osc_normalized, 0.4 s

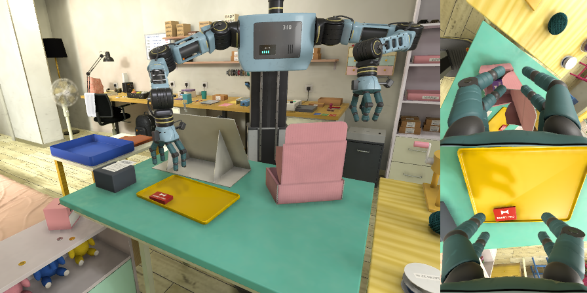R 459 -421 146, 0 1 -100, 58 81 1, 88, tips 19 -52 131, 19 52 131, -19 52 131, -19 -52 131. L 422 251 280, 25 -1 -97, 96 10 25, 26, tips 18 21 131, 19 -21 131, -19 -21 131, -19 21 131. Base. Camera 1327 -213 493, -95 -3 -32, -2 100 -3

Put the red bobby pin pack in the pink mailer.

[-0.002, -0.109, -0.409, -0.004, -0.008, 0.031, -0.58, 0.000, 0.000, 0.000, 0.000, 0.000, 0.000, 0.000, 0.000, 0.000, 0.000, 0.000, 0.000, 0.000, -0.002, 0.000, 0.000, 0.000, 0.000, 0.55, 0.000, 0.000, 0.000, 0.000, 0.000, 0.000, 0.000, 0.000, 0.000, 0.000, 0.000, 0.000, 0.000, 0.000, 0.000]
